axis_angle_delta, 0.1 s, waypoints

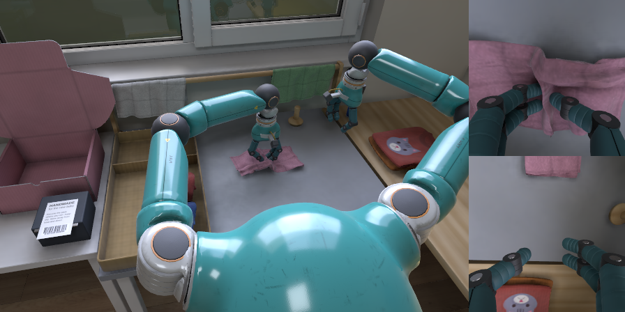R 525 -305 140, 14 -1 -99, 98 16 13, 39, tips 0 -29 145, 12 27 147, -12 27 147. L 544 -78 15, 0 -3 -100, -4 100 -3, 7, tips 0 12 142, 12 -12 144, -12 -12 144. Base. Camera -224 179 721, 74 -15 -65, -20 -98 0

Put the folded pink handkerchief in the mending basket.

right position: 0.0 0.0 0.0; rotation: -0.45 -0.73 -0.51 0.4; gripper: 3.9; thumb: 0.0 0.0 0.0; index: 0.0 0.0 0.0; middle: 0.0 0.0 0.0
left position: 0.0 0.0 -0.3; rotation: 0.94 0.32 -0.09 0.8; gripper: 0.0; thumb: 0.0 -0.8 -0.1; index: 0.0 0.6 -0.1; middle: 0.0 0.7 -0.1
base: 0.0 0.0 0.0
